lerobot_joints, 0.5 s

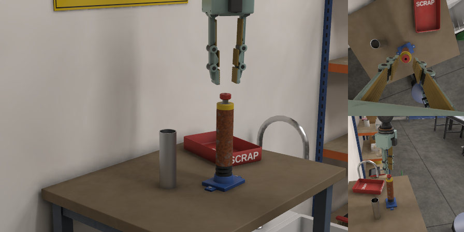R joints 0 39 87 -1 54 31, 886 -3 314, 1 -1 -100, -51 -86 0, 46. Torso joints 163. Camera -50 1234 577, 65 -72 -24, -74 -67 0
{"j1.pos": -0.1, "j2.pos": 38.9, "j3.pos": 86.7, "j4.pos": -0.8, "j5.pos": 53.8, "j6.pos": 31.5, "grip.pos": 26, "t1.pos": 162.8}

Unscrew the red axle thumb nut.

{"j1.pos": 0.1, "j2.pos": 39.6, "j3.pos": 86.3, "j4.pos": 0.0, "j5.pos": 54.3, "j6.pos": 34.3, "grip.pos": 26, "t1.pos": 162.8}
